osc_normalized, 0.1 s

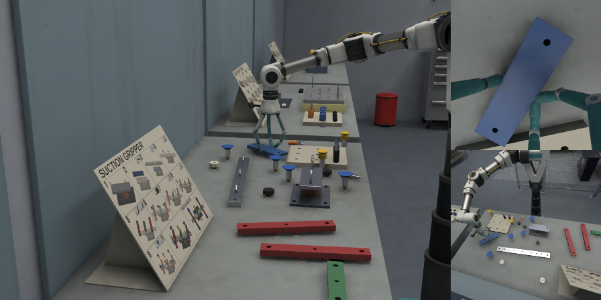R 638 -359 24, 0 0 -100, -72 -70 0, 39, tips 0 -42 199, 5 18 193, -3 18 192. Base. Camera 470 1703 603, 16 -95 -27, -99 -16 0

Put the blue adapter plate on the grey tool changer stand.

[-0.002, 0.002, 0.028, 0.000, 0.000, 0.000, 0.72, 0.000, 0.000, 0.000, 0.000, 0.000, 0.000, 0.000, 0.000, 0.000, 0.000, 0.000, 0.000]
